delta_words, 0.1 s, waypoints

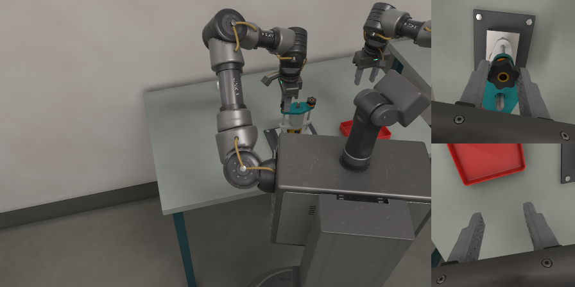R 505 938 1134, 0 100 0, -97 0 -25, 48. L 214 975 1054, 0 100 0, -9 0 100, 34. Base. Camera 1172, -3 74 67, 100 4 0

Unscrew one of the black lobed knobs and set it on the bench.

R right 1 near 1 tipaway 0 L right 0 ccw 43 close 11 B500500500
